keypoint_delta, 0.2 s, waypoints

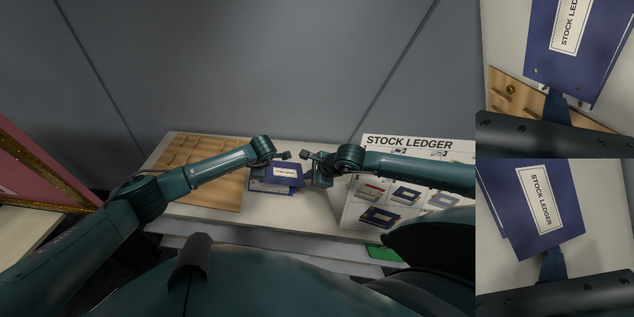R 263 472 382, -11 89 44, 21 -41 89, 0. L 74 467 407, 4 90 43, -12 43 -90, 0. Base. Camera 520, 0 70 71, 100 0 0

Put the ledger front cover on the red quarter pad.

R490500498496499501496499501 L498500497507501500508500500
